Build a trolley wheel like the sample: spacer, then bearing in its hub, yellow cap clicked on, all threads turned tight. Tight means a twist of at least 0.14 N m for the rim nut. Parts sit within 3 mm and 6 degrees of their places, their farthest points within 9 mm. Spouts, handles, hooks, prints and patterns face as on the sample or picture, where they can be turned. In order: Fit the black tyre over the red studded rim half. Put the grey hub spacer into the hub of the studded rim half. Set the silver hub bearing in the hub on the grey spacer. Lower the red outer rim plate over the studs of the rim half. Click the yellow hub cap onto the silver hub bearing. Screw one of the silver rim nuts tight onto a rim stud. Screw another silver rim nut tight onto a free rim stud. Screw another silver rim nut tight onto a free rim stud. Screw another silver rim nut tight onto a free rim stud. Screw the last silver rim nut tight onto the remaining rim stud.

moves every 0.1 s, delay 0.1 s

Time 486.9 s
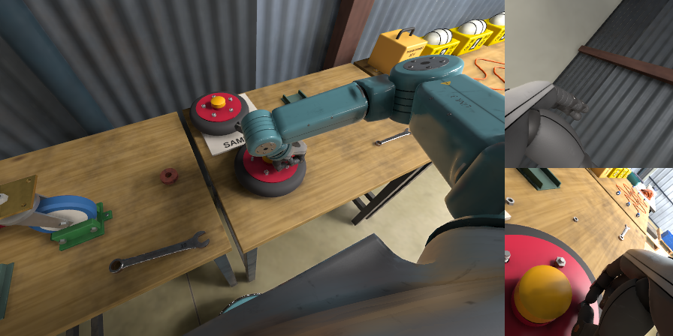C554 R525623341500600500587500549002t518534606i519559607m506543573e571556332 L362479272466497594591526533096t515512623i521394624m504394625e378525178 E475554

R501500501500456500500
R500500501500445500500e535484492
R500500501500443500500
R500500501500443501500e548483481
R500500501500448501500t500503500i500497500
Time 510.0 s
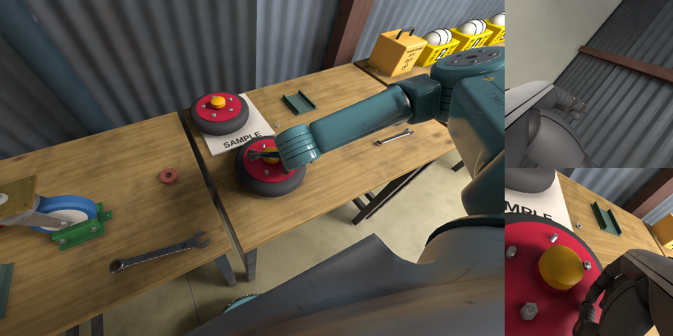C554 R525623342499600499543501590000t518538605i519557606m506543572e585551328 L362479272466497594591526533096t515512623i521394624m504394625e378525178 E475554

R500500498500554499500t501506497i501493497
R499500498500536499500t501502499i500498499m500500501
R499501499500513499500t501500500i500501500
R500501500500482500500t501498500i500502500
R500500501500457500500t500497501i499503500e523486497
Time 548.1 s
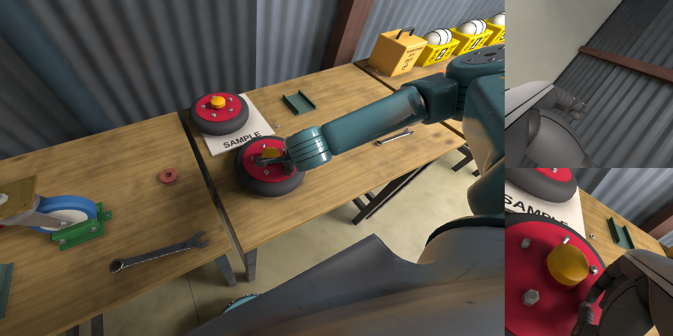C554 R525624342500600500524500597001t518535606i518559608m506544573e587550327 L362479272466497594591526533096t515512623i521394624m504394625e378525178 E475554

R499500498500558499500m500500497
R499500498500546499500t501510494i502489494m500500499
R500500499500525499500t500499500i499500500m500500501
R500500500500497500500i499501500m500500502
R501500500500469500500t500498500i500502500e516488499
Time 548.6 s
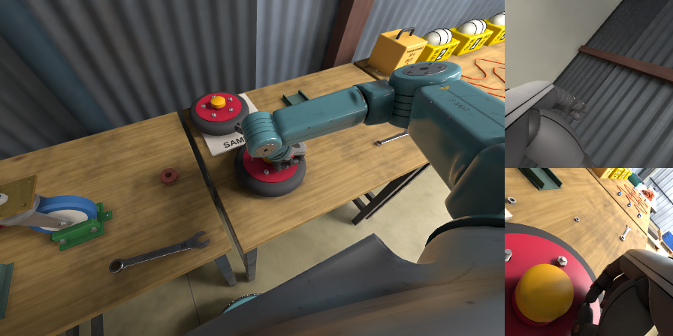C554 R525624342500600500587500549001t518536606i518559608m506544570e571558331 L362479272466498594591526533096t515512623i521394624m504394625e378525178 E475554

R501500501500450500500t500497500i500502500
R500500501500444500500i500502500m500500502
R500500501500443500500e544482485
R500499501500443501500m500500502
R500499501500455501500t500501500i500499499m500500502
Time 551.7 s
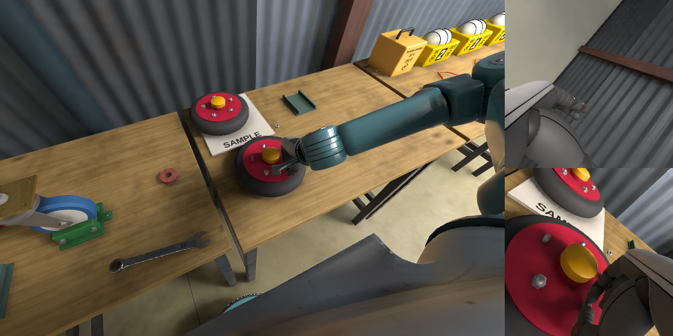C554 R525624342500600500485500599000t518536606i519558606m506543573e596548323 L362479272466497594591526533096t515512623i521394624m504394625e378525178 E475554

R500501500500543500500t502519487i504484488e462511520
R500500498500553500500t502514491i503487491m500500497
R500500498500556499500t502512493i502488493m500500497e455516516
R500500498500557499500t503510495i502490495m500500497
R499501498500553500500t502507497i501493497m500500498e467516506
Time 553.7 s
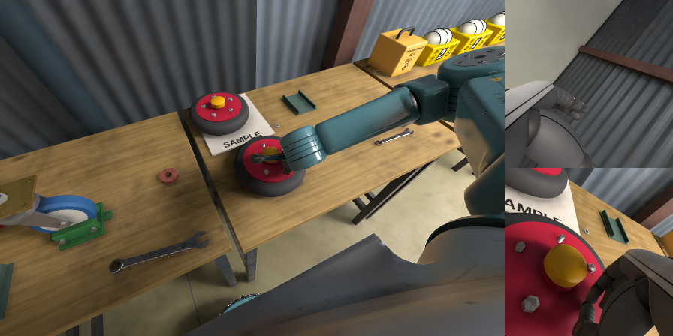C554 R525623342499600500533501594000t518538605i519557606m507543572e585551328 L362479272466497594591526533096t515512623i521394624m504394625e378525178 E475554

R500500498500554499500t502511494i502489494e466518506
R500501498500536499500t501504498i500496498m500500501
R500501499500513499500t501499500i500501500
R500501500500482500500t501498500i500502500
R500501501500457500500t501497500i500503500e522486497
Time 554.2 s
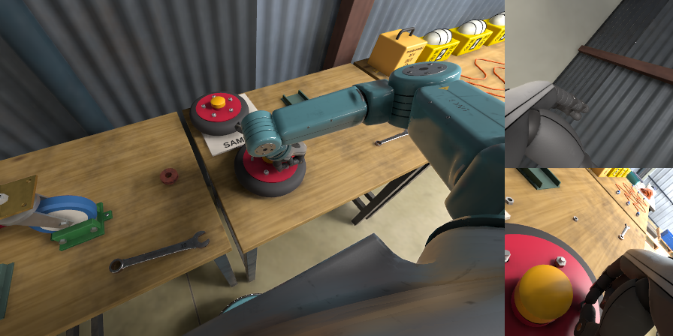C554 R525624342500600500587500549000t517539605i519556607m507543570e572558332 L362480272466497594591526533096t515512623i521394624m504394625e378525178 E475554

R500500501500445500500t500496500i499503500
R500500501500443500500i499503500
R500500501500444500500m500500501e547483483
R500500501500447501500
R500499500500466501500t500499501i500501501m500500502
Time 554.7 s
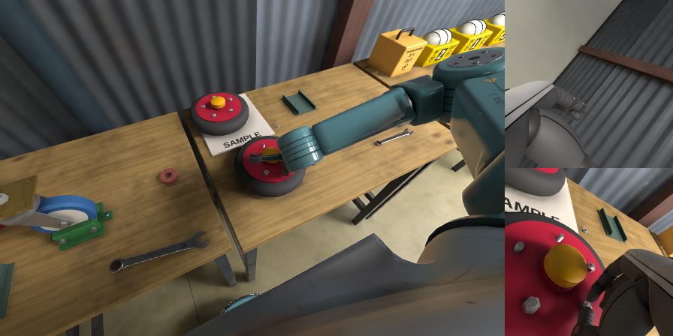C554 R525624342501600500516500599002t517535605i518560606m507543571e588550327 L362480272466497594591526533096t515512623i521394624m504394625e378525178 E475554

R500499500500486501500t500498501m500500502
hold
R500500501t500498501m499500502
hold
Rt500504500i500496500
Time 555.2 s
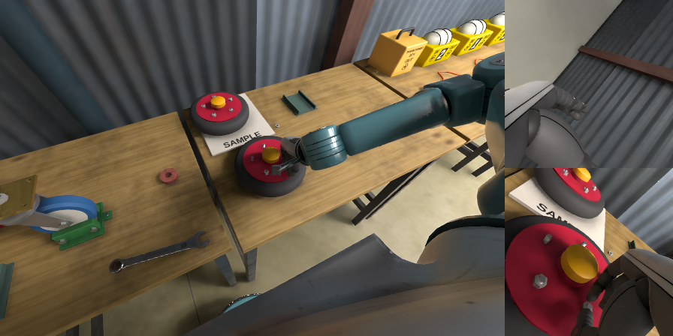C554 R525624342500600500485500599005t517533606i518561607m507543573e597548322 L362479272466497594591526533096t515512623i521394624m504394625e378525178 E475554

R500500501500500500500t501505498i501496498m500500499
Rt500502500i500499500m500501500
R500500500500501500500t500502499i500497499
R500500500500513500500t501510495i501489495m500500498
R500500500500534500500t502518489i503483489m500500497e469507517
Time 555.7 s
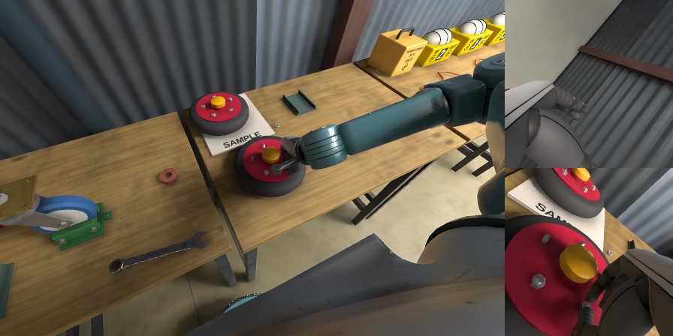C554 R525623342500600500485500599001t518535606i518559607m506544574e597548322 L362479272466497594591526533096t515512623i521394624m504394625e378525178 E475554

R500500500500549499500t503519488i504483489
R500500498500555499500t503516490i504484490m500500497e452515519
R500500498500557499500t503513493i502488493m500500497
R499501498500557500500t503510494i502490494m500500497
R499501498500545499500t502505497i501495497m500500499e473514505
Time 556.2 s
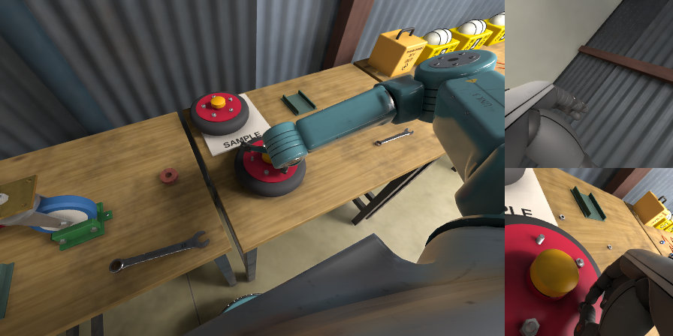C554 R525623342500600500561501579000t516538605i519556607m506544569e578554331 L362479272466497594591526533096t515512623i521394624m504394625e378525178 E475554

R499501499500524499500t500500499i500500499m500500502
R499501500500496500500t500499500i500501500
R500501501500468500500t500498500i500502500
R500500502500450500500t500496500i500502500e528484495
R500500501500444500500t500497500i499503500
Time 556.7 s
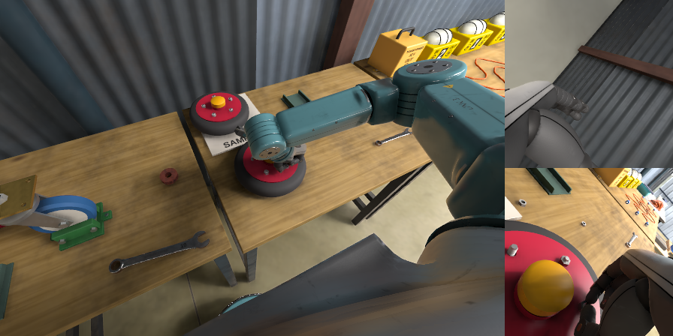C554 R525623342500600500576500565000t516538605i519557606m506544570e574556331 L362479272466497594591526533096t515512623i521394624m504394625e378525178 E475554

R500500501500444500500i499503500
R500500501500443500500t501498501i500503501m500500502e549483479
R500499501500455501500i500501501m500500504
R500499500500475501500t502505499i501495499m500500502
R500501500500504500500t501501501i500499501m500500502
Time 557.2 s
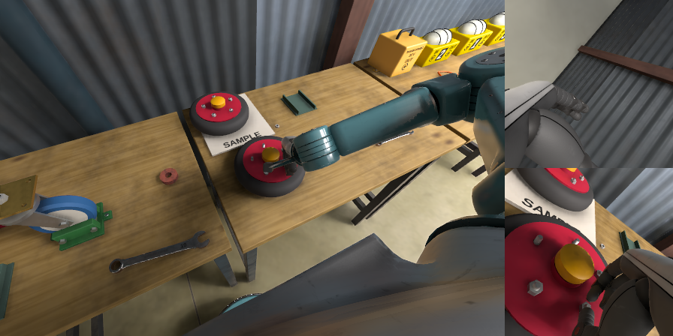C554 R524624342500600500491500600003t517534605i518561607m506544572e594548324 L362479272466497594591526533096t515512623i521394624m504394625e378525178 E475554

R500501500500532500500t501502499i500498499e472507516
R500500499500551500500t501509496i501492496m500500498
R501500499500557500500t500499500i500499500m500500501
R500500499500557500500t500507497i501492497m500500498e457517513
R500501498500557500500t502513492i503487492m500500497
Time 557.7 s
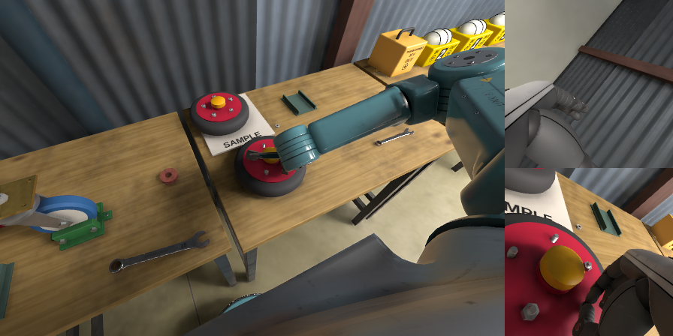C554 R525623342500600500543500590000t518538605i519557606m506543573e583553329 L362479272466497594591526533096t515512623i521394624m504394625e378525178 E475554

R499500498500546499500t501507497i501494497m500500498
R499500499500525499500t501500500i500501500m500500501
R500500500500496500500t501499500i500502500e500497501
R500501501500468500500t501498500i500503500e516488499
R501500501500450500500t500496500i499503500
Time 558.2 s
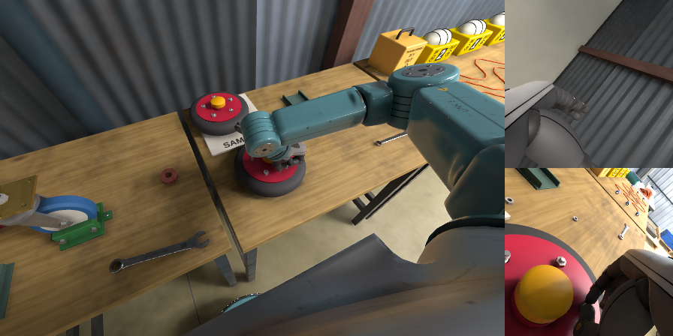C554 R525624342500600500585500553000t518538605i519557606m506543572e572558332 L362480272466497594591526533096t515512623i521394624m504394625e378525178 E475554

R501500501500444500500
R500500501500443500500t500497501i500502501m500500501e544482486
R500500501500443500500t500497501i500502501
R500499500500455500500m500500501
R500499500500477500500
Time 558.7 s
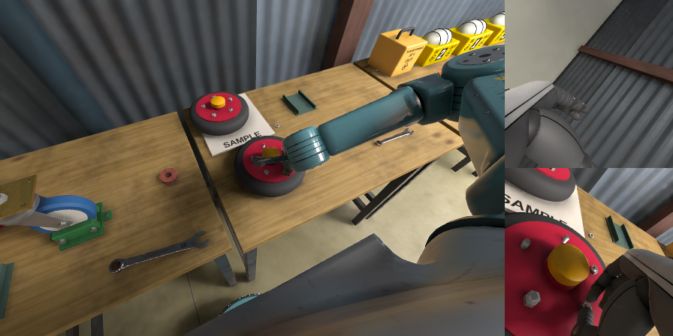C554 R525624342500600500506500600003t518534606i518560607m506543573e591549326 L362479272466497594591526533096t515512623i521394624m504394625e378525178 E475554

R500500500500493501500m500500501
hold
hold
Rt500502501i500498501
R500500500t500502500i500498500
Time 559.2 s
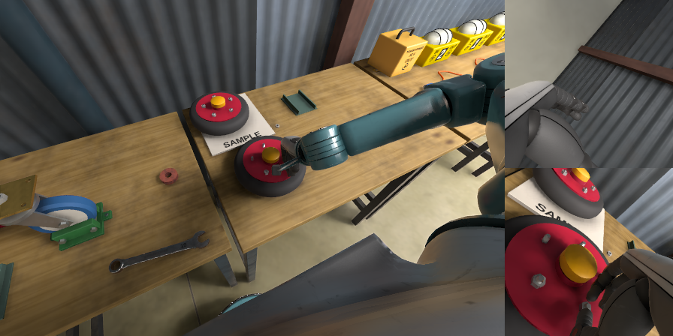C554 R525623342500600500485500599005t518533606i518561607m506543574e597548322 L362479272466497594591526533096t515512623i521394624m504394625e378525178 E475554

R500500500500501500500t501509496i501492496m500500498
R500500500500505500500t500503500i500497500m500501500
R500500499499523500500t500506497i501493496m500500499e478504512
R500500499499543500500t501511494i502488493m500500497
R499500499500554499500t502514491i503486490e452513522
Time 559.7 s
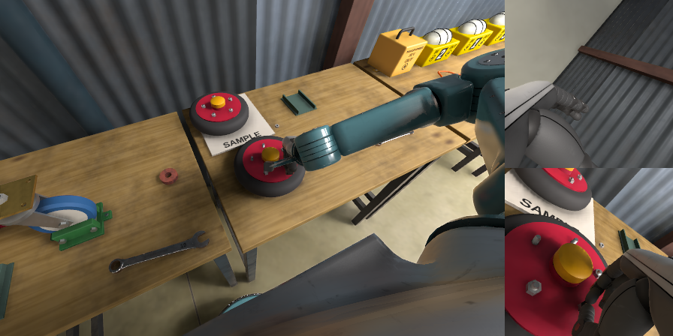C554 R525624342499600500507501600000t518538605i519557607m506544573e593549324 L362479272466497594591526533096t515512623i521394624m504394625e378525178 E475554

R499500498501556499500t502515491i502484491m500500497
R499500499501556499500t502514492i500485492m500500497
R500501498500553500500t503510495i501489494e467513507
R500501498500535500500t502503498i501497498m500500501
R499501499500512499500t501500499i502501499
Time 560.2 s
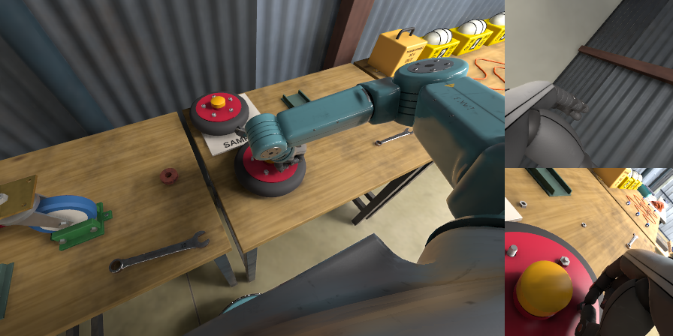C554 R525623342499600500585500553000t516539605i519556607m506544568e573556332 L362479272466497594591526533096t515512623i521394624m504394625e378525178 E475554

R500501500499481500500t501498499i502502499
R500501501499457500500t500497500i500503500e522486497
R501500501500446500500t500496500i501503500
R500500501500443500500t500496501i499503501m500500501e540482488
R500500501500443500500i499503501m500500502
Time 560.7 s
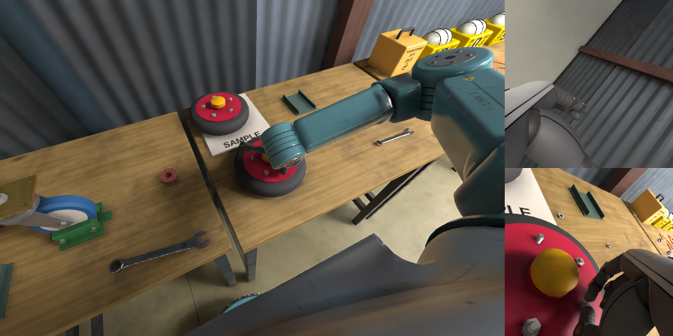C554 R525624342500600500546500589001t517536605i521559607m506544571e579553331 L362479272466497594591526533096t515512623i521394624m504394625e378525178 E475554

R500500501500447500500t501501502i497499501m500500504
R500500500500465501500t501502500i498499500m500500503e532490483
R500499500500488501500t502509496i500492496m500500499
R500500500500519501500t502515491i503485491m500500497
R500500500500543500500t503519488i504481487e463512519
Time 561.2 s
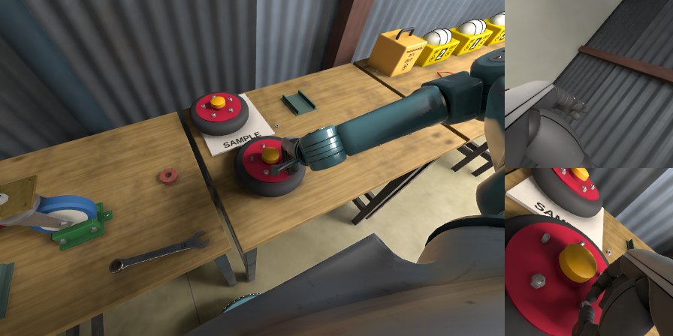C554 R525624342500600500489500599000t518539604i518558607m506543573e595547323 L362480272466497594591526533096t515512623i521394624m504394625e378525178 E475554

R500500499500555500500t502516490i503484490m500500497
R500501499500558500500m500500497e453516517
R500501499500558500500t504515491i503485491m500500497
R500501498500555499500t503511494i501489494
R500501498500537499500t501504498i500496498m500500501
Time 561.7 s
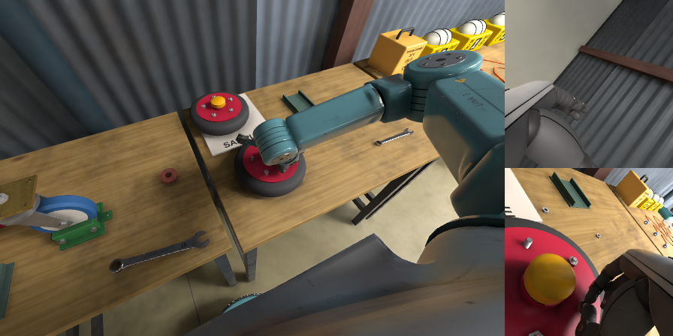C554 R525623342499600500574501567000t516539605i519557607m506543568e576554331 L362479272466497594591526533096t515512623i521394624m504394625e378525178 E475554

R500501500500513499500t500499500i500501500m500500502
R500501501500482500500t500498500i500502500e507492500
R500501501500458500500t500497500i500503500
R501500501500446500500t500497500i500503500m500500501
R501500501500444500500t501496501i500503501m500500502e541482488
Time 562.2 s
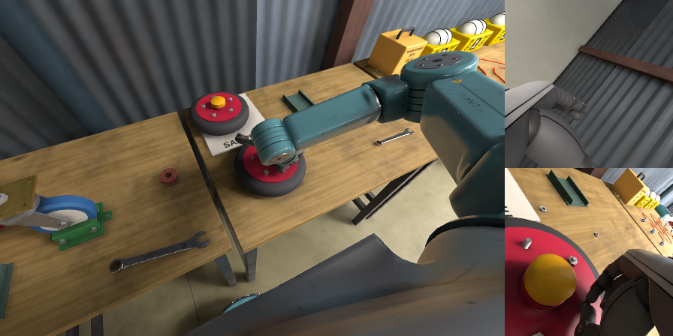C554 R525624342500600500562500578000t516537605i519559606m506543570e575554331 L362479272466497594591526533096t515512623i521394624m504394625e378525178 E475554

R500500501500444500500m500500502
R500500501500447500500t501497501m500500503
R500500500500466500500t501498501
R500499500500486500500i499501500
Rt500498500m500500501
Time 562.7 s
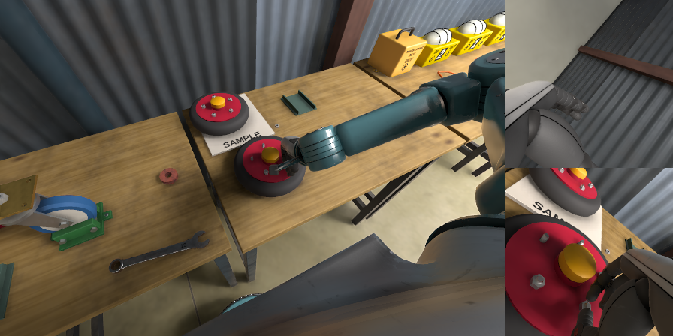C554 R524624342500600500486500599004t517533606i519561607m506543573e595548323 L362479272466497594591526533096t515512623i521394624m504394625e378525178 E475554

Rt500499500
Rt500499500
Rt500504500i500495500
R500500501500500500500t501505498i501495498m500500499
Rt500501500i500499500m500500501
Rt500501499i500497498m499500500
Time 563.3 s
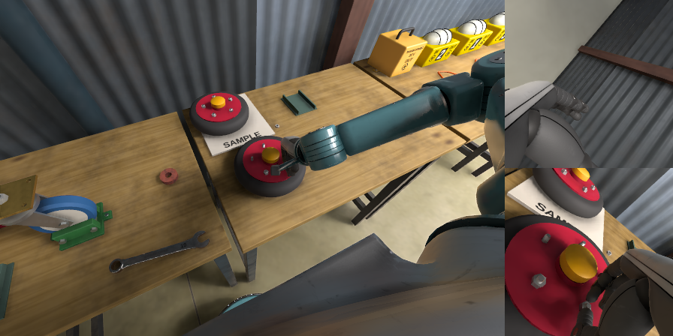C554 R525623342500600500485500599002t518535606i518560608m507543574e596547323 L362479272466497594591526533096t515512623i521394624m504394625e378525178 E475554

R500500500500513500500t501508496i502491496m500500498e488500508
R500501500500534500500t502517490i503483490m500500497
R500501499500550500500t500499501i500501501m500500501
R500500498500556500500t501504498i500495498m500501500e454516518
R500501498500557500500t503509495i501491495m500500498
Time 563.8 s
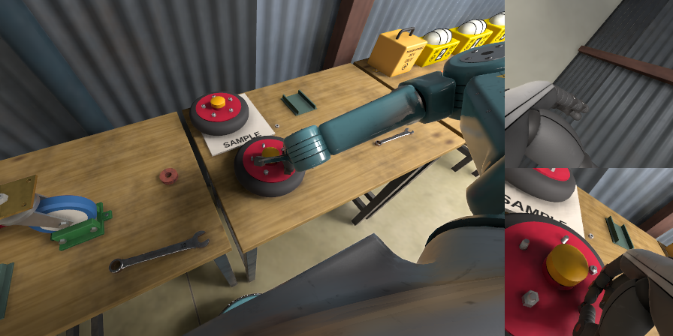C554 R525623342500600500525500597000t517538604i520556606m506543572e586550328 L362479272466497594591526533096t515512623i521394624m504394625e378525178 E475554

R499500498500556499500t502510494i502490494e462516509
R499500498500545499500t501505497i501495497m500499499
R499500499500525500500t500499500i499500500m500500502
R499500500500497500500i497502500
R500500501500468500500t500498500i498502500
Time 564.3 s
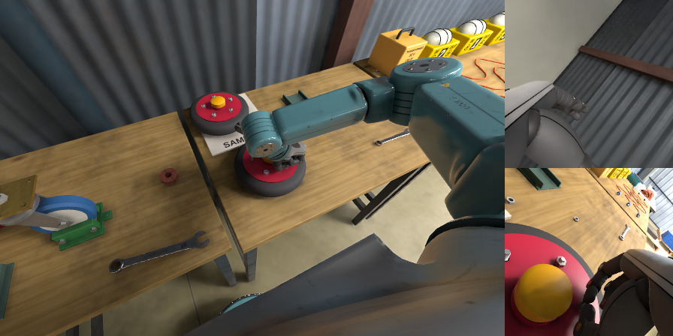C554 R525623341500600500588500548000t517538604i521556606m506543571e571557332 L362479272466497594591526533096t515512623i521394624m504394625e378525178 E475554

R500500501500450500500t500497500i499503500m500500501e528484495
R500500501500444500500i499503500
R500500501500443500500t500496502i499503501m500500501e544481486
R500500501500443500500i499503501m500500501
R500500501500455501500t500499502i499501501
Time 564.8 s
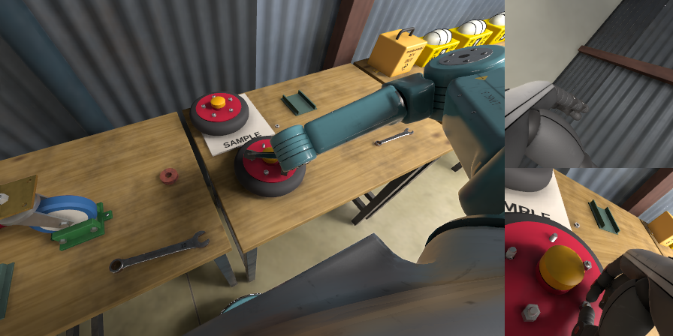C554 R524624342500600500527500596002t517535605i519560607m506543573e585550328 L362480272466497594591526533096t515512623i521394624m504394625e378525178 E475554

R501500500500475501500t501506498i501495498m500500499
R500500500500504501500t500502500i500498500m500500501e498498502
R500500500500532500500t501503499i501497499m500501500e471506516
R500500500500550500500t501510495i502491495m500500498
R500500499500557500500t502518489i503484490m500500497e453518518
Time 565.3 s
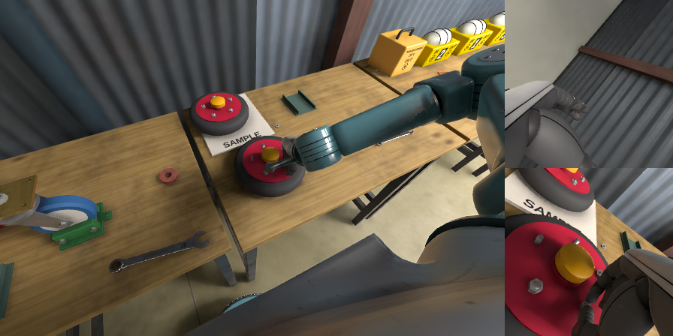C554 R524624342500600500504500600000t518536605i518559607m506543574e591548326 L362479272466497594591526533096t515512623i521394624m504394625e378525178 E475554

R500500498500558499500t502519488i503484489m500500497
R500500498500558499500t502516491i502486492m500500497e461517509
R500500498500546499500t502508496i501492496m500500499
R500501498500525499500t501500500i500500499m500500501
R500501499500496500500t501498499i500501499m500500502
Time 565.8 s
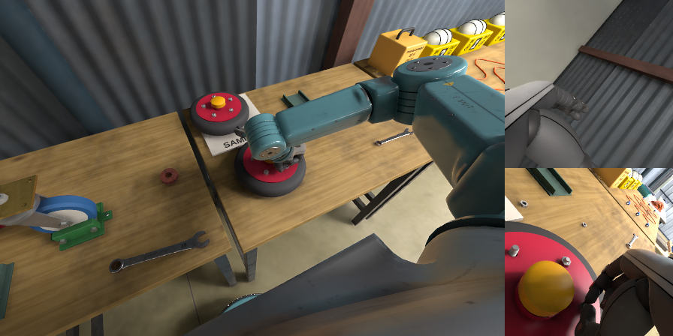C554 R525623342500600500585500553000t516539605i519557607m506543569e572556332 L362480272466498594591526533096t515512623i521394624m504394625e378525178 E475554

R501501501500467500500t501497500i500502499
R501500502500450500500t500496500i500502500e529482496
R500500501500444500500i499503501m500500501
R500500501500443501500t500497501
R500500501500443501500t500497501i499502501m500500502e550485478
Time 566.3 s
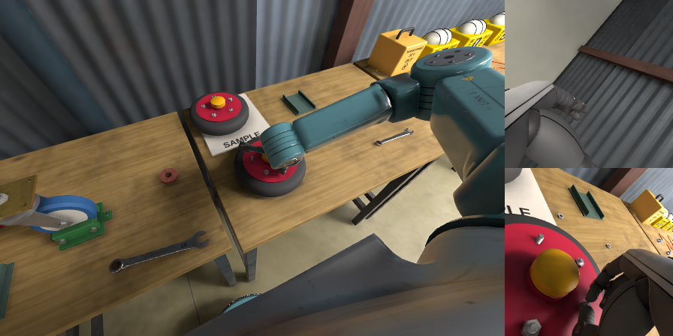C554 R525624342500600500546500589001t517536605i519559606m506543572e580552330 L362479272466497594591526533096t515512623i521394624m504394625e378525178 E475554

R500499500500455500500
R500499500500477500500t500498501
R500500500500493501500i499501501m500500501
hold
R500500500t500499500
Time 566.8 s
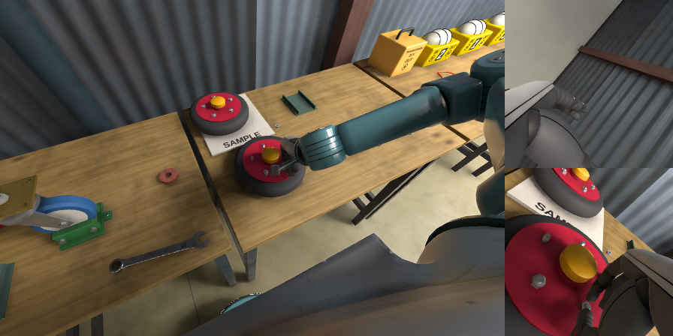C554 R525624342500600500485500599005t517533606i518561607m506543573e596547323 L362480272466497594591526533096t515512623i521394624m504394625e378525178 E475554

Rt500503500i500498500
R500500501500500500500t500502499i500498499
R500500501500499500500t501509496i501492496m500500498
R500500500500500500500t500503500i500497500m500500501
R500500500500505500500t501505498i501494498m500500499
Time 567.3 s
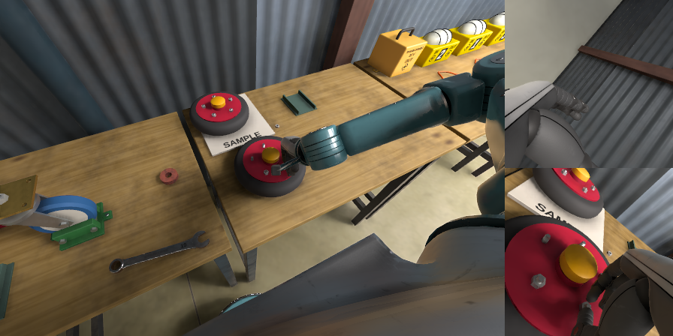C554 R525624342500600500485500599001t517535605i518559607m506543574e596547323 L362480272466497594591526533096t515512623i521394624m504394625e378525178 E475554

R500500499500523500500t501511494i502489494m500500497e477503513
R500500499500543500500t503518488i504483488
R500500499500554499500t502516490i503484490m500500497
R500500499500557499500t503515491i503485491m500500497e455517516
R500501498500557500500t503512493i502488493m500500497
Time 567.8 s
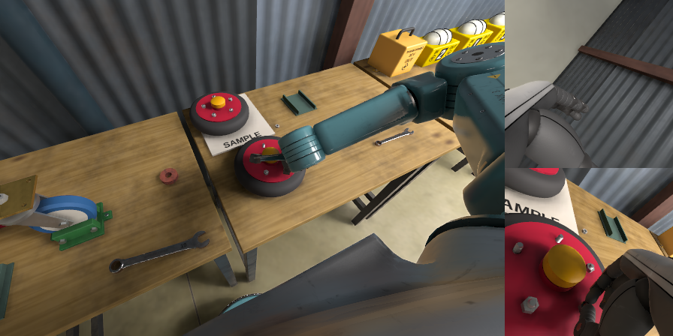C554 R525623342500600500535500594000t517539605i519557607m507543570e584551329 L362479272466497594591526533096t515512623i521394624m504394625e378525178 E475554

R500501498500553500500t502508496i501492496m500500498
R500501498500535500500t501503499i500497499m500500501
R500501499500512499500t500499500i499501500m500500502e492501502
R500501500500481500500t500498500i499502500
R500501501500457500500t500497500i499503500
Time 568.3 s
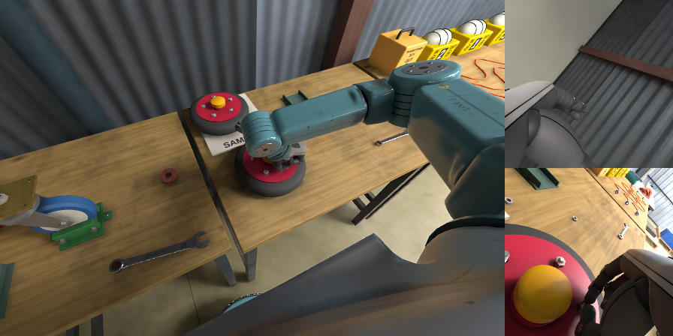C554 R525623341500600500587500549000t516539605i520556607m507543569e571557332 L362479272466497594591526533096t515512623i521394624m504394625e378525178 E475554

R501500501500446500500t500497500i499503500e534483493
R500500501500444500500t500497500i499504500
R500500501499443500500i500503500
R500500501500446500500t502501501i500498501m500500505e547484478
R500499501500465501500t502502500i500498500m500500504
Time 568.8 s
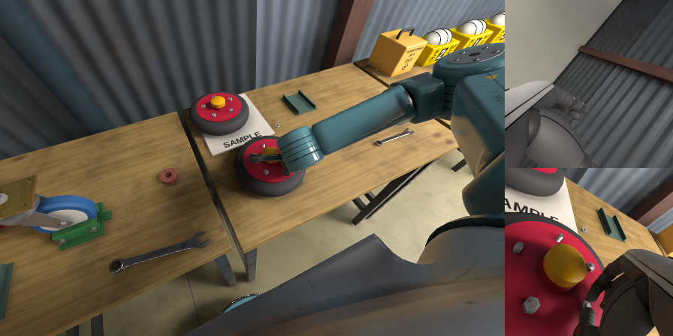C554 R525624342500600500517500599002t516535605i519561607m507543569e588550327 L362479272466497594591526533096t515512623i521394624m504394625e378525178 E475554

R500499500500489501500t502509496i501492496m500500501
R500501500500519500500t503516491i503486491m500500497
R500501500500543500500t503519488i504483489
R500501499500555500500m500500497e453515521
R500501499500558500500m500500497
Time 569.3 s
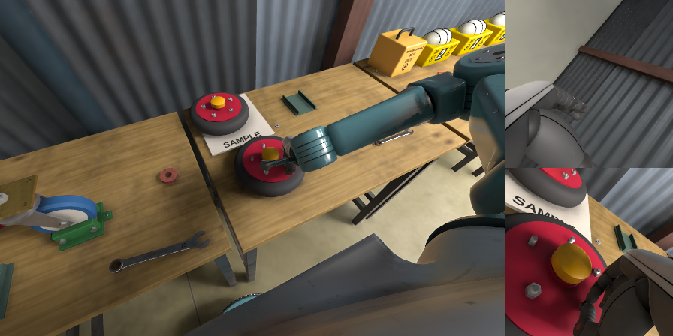C554 R525623342500600500514500599000t517539604i519557606m507543570e589549327 L362479272466497594591526533096t515512623i521394624m504394625e378525178 E475554

R500501499500558499500t503516490i503485491m500500497
R500501499500554499500t503511493i502489494e467518506
R500501499500536499500t501504498i500496498m500500501
R500501500500513500500t501499500i500501500m500500502
R500501501500483500500t501498500i500502500
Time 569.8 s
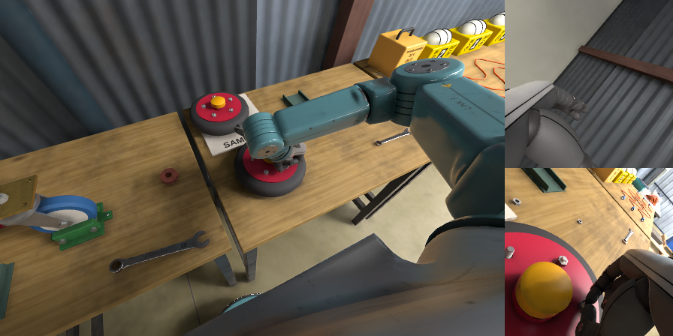C554 R525623341500600500586500551000t516540605i519557606m507543567e572557332 L362479272466497594591526533096t515512623i521394624m504394625e378525178 E475554

R501501502500458500500t501497500i500503500e521486497
R501500501500446500500t500496501i500503500
R501500501500444500500
R500500501500443500500t500497500m500500502e545482483
R500500501500447500500t500497501i499501501m500500503
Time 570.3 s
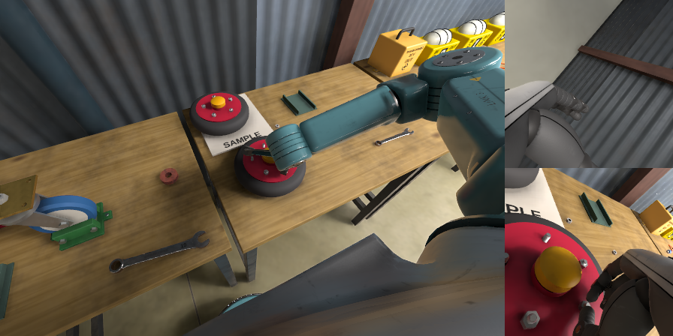C554 R525624342500600500536500593001t517536605i519560606m507543569e583552329 L362479272466497594591526533096t515512623i521394624m504394625e378525178 E475554

R500500500500466500500t500497501
R500500500500486501500t501498501m500500502
Rm500500502
Rt501499500i500501500
R500500501500501500500
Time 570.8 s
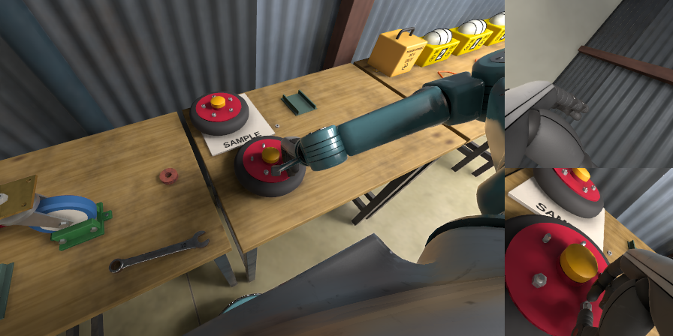C554 R525624342500600500485500599004t517533606i518561607m507543572e596547323 L362479272466497594591526533096t515512623i521394624m504394625e378525178 E475554

Rt500504500i500496500m499501501
R501501502500499500500t501505498i501495498m499500500
Rt500501500i500499500m500500501
R501500501500501500500t500500499i500499500
R500500501500514500500t500509495i501491496m500500498
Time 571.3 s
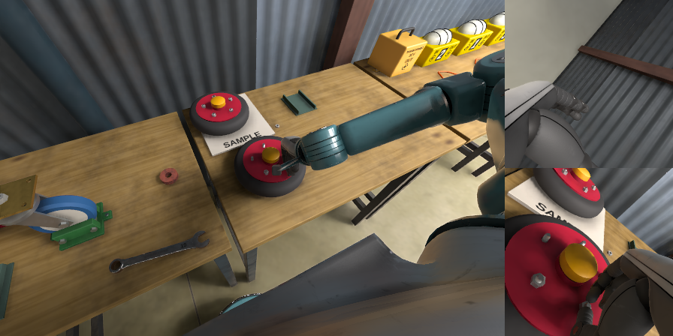C554 R525624342500600500485500599002t518535606i518559607m506543574e596547323 L362479272466497594591526533096t515512623i521394624m504394625e378525178 E475554

R500500500500534500500t502517490i504484490m500500497e468507517
R499500499500549500500t503521487i504482488m500500497
R499500499500556500500m500500497
R499500500500557500500t503520488i503484491m500500497e457518513
R500501499500557499500t504519489i503485492m500500497
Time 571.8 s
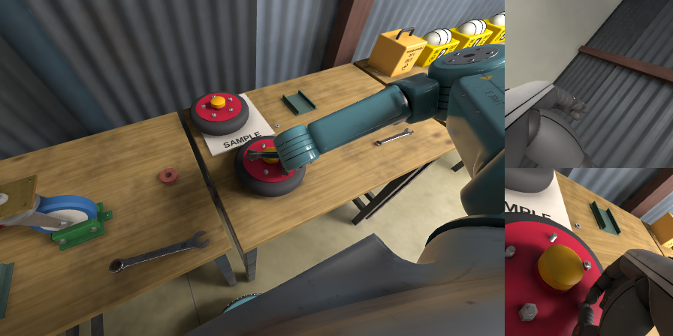C554 R525624342499600500544500590000t517535606i519556606m506543571e582552330 L362479272466497594591526533096t515512623i521394624m504394625e378525178 E475554

R500501499500545499500t502510495i501492496m500500499
R500501499500525499500t501500499i500500499m500500502
R500501499500497500500t501499499i500501499e500497501
R501501500500468500500t501498499i500502499e515488499
R501501501500450500500t500497500i500503500
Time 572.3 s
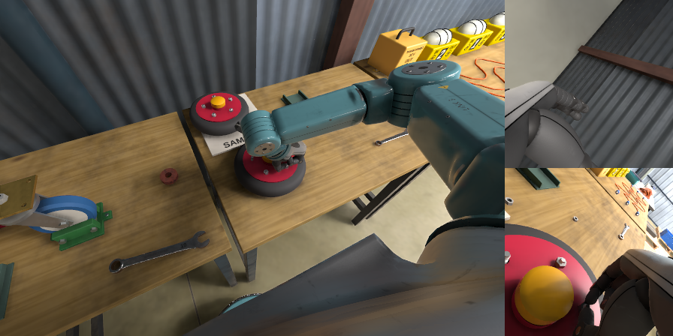C554 R525624342500600500585500552000t517535606i519556606m506543570e572557332 L362479272466497594591526533096t515512623i521394624m504394625e378525178 E475554

R501500501500444500500
R500500501500443500500i500502500e544482485
R500500501500443500500i499502500m500500501
R500500501500455500500t501503500i499501502m500500504
R500500500500476501500t501505498i500497500m500500502
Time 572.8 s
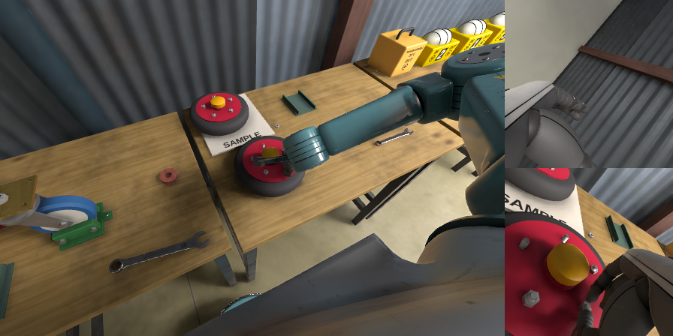C554 R525624343500600500506500600004t517532606i519559606m506543571e591549326 L362479272466497594591526533096t515512623i521394624m504394625e378525178 E475554

R500500500500504501500t501502500i500500502m500500503
R500500500500532500500t501502499i501498499m500500501e472506516
R500500499500550500500t502510495i502491495m500500498
R500500499500557500500t502518490i503483490m500500497e452515519
R500500499500558500500t503521487i504481488m500500497
